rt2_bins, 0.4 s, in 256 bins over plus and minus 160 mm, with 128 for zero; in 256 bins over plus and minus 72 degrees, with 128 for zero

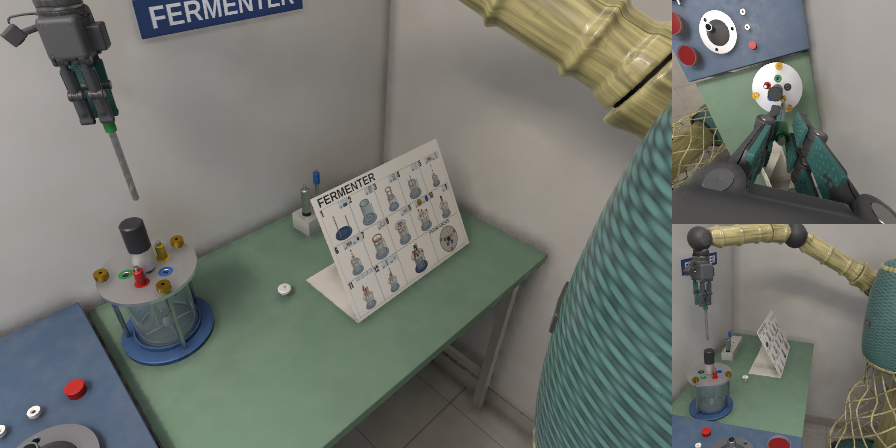R 930 46 508, -1 0 -100, 69 -72 0, 17. Base. Camera 208 408 784, 46 -66 -59, -83 -56 -2

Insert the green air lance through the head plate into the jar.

0 133 170 106 128 128 146 255 128 128 128
